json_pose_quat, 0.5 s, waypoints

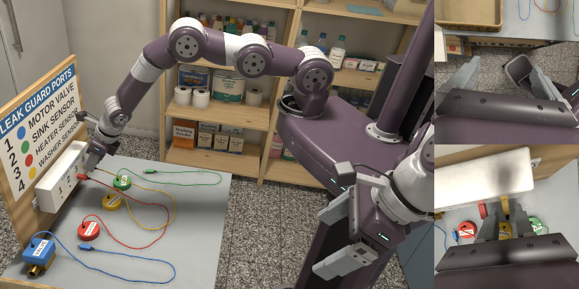R 586 -454 134, 34 -25 -91, -59 -81 0, 32. L 344 214 411, 27 -34 -90, -70 -72 6, 94. Base. Camera 696 426 832, -43 -69 -58, -88 47 10
{"right": {"position": [0.586, -0.454, 0.134], "rotation": [0.068, 0.929, -0.301, 0.205], "gripper": 0.032}, "left": {"position": [0.344, 0.214, 0.411], "rotation": [0.111, 0.906, -0.360, 0.193], "gripper": 0.094}, "base": [0.000, 0.000, 0.000]}

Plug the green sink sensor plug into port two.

{"right": {"position": [0.524, -0.453, 0.148], "rotation": [0.064, 0.934, -0.286, 0.206]}, "left": {"position": [0.344, 0.214, 0.412], "rotation": [0.111, 0.906, -0.360, 0.194]}}
